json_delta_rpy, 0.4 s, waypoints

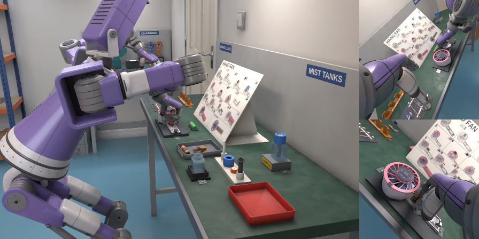R 392 142 27, 1 -1 -100, 97 26 0, 1, tips 18 35 106, 19 56 108, 6 45 62, -10 43 55. L 339 401 187, 0 0 -100, -82 57 0, 96, tips 15 12 123, 21 -106 124, 4 -106 125, -13 -107 122. Base. Camera 127 -1183 480, 21 93 -31, 97 -22 -1

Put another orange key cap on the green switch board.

{"right": {"position": {"x": -0.1, "y": -0.1, "z": 1.3}, "grip": 0.07, "thumb": {"thumb_x": 1.0, "thumb_y": -3.9, "thumb_z": 1.0}, "index": {"index_x": 0.0, "index_y": 3.4, "index_z": 0.2}, "middle": {"middle_x": 0.0, "middle_y": 0.0, "middle_z": -0.1}, "ring": {"ring_x": 0.0, "ring_y": 0.0, "ring_z": -0.1}}, "left": {"position": {"x": 0.1, "y": 0.1, "z": 0.1}}}
